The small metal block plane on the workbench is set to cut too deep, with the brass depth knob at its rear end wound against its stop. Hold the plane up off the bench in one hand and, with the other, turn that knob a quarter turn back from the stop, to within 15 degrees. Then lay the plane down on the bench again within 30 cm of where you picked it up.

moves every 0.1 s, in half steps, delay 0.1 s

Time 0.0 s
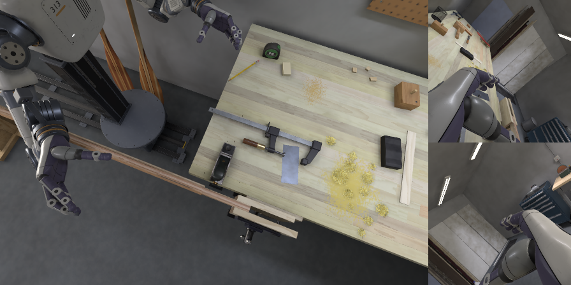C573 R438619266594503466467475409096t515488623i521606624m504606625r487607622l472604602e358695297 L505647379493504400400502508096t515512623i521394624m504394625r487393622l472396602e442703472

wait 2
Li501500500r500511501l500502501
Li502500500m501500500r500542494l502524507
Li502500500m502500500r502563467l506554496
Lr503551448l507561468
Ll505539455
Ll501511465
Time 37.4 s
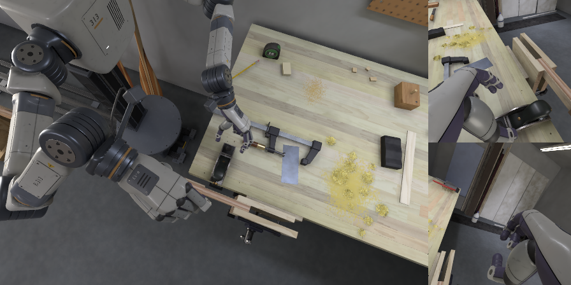C573 R494611259551585486566451443014t517527606i517567608m506543574r490540566l478539559e392636259 L516686307478585452407497536073t515497624i524409626m506409626r490460566l478461559e505651423

hold
hold
hold
hold
hold
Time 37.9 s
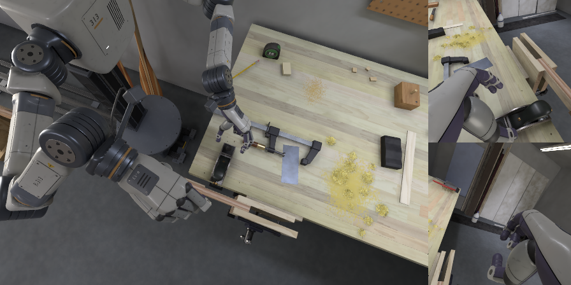C573 R494611259551585486566451443014t517527606i517567608m506543574r490540566l478539559e392636259 L516686307478585452407497536073t515497624i524409626m506409626r490460566l478461559e505651423

hold
hold
hold
hold
hold
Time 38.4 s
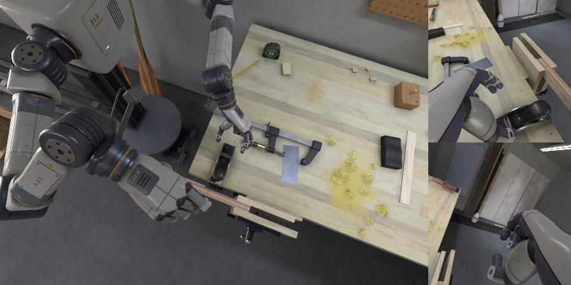C573 R494611259551585486566451443014t517527606i517567608m506543574r490540566l478539559e392636259 L516686307478585452407497536073t515497624i524409626m506409626r490460566l478461559e505651423

done
